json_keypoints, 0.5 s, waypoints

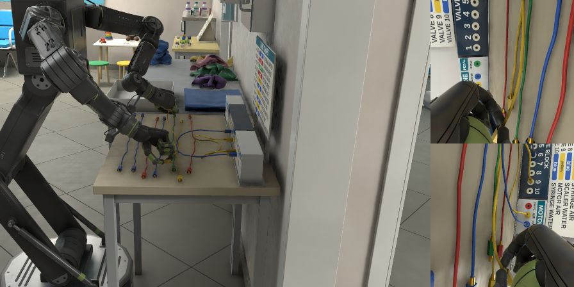R 412 -313 32, 47 -55 -69, 76 65 0, 0, tips 18 37 106, 19 55 108, 6 45 65, -10 42 58, -22 41 53. L 402 216 39, 22 69 -69, -95 32 2, 0, tips 18 -36 107, 19 -55 108, 7 -44 65, -10 -42 58, -21 -41 53. Base. Camera 469 -1667 597, 6 94 -34, 100 -5 3
{"right": {"points": [355.1, -246.5, 114.4, 404.0, -319.6, 32.2, 419.2, -306.6, 32.1], "thumb": [18.2, 37.2, 105.6], "index": [18.8, 55.1, 107.5], "middle": [6.3, 44.7, 65.2], "ring": [-10.2, 41.9, 58.5], "little": [-21.5, 40.8, 52.8]}, "left": {"points": [375.7, 133.5, 121.5, 392.1, 219.5, 38.8, 411.0, 213.1, 38.3], "thumb": [17.8, -36.5, 106.5], "index": [19.1, -54.8, 107.8], "middle": [6.8, -44.5, 64.9], "ring": [-10.0, -42.3, 58.3], "little": [-21.4, -41.1, 52.9]}, "base": [0.0, 0.0, 0.000]}

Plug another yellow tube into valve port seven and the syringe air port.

{"right": {"points": [357.0, -238.4, 132.2, 412.6, -304.8, 48.5, 426.2, -290.0, 48.2], "thumb": [18.2, 39.9, 104.4], "index": [19.1, 53.0, 106.5], "middle": [6.3, 43.7, 67.7], "ring": [-10.2, 41.6, 59.7], "little": [-21.6, 40.8, 53.6]}, "left": {"points": [363.7, 105.1, 136.4, 404.0, 183.3, 54.1, 419.6, 170.8, 52.3], "thumb": [17.4, -39.4, 105.6], "index": [18.7, -51.7, 107.0], "middle": [6.8, -43.5, 67.1], "ring": [-9.9, -41.6, 59.0], "little": [-21.6, -40.7, 53.7]}}
